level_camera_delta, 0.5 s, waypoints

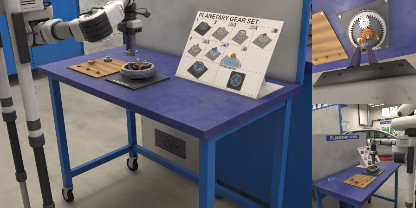R -122 409 1680, 0 100 0, 65 0 -76, 20. Base. Camera 549, -1 37 93, 100 4 0

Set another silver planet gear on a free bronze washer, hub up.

R536527461499504500489 B500500500
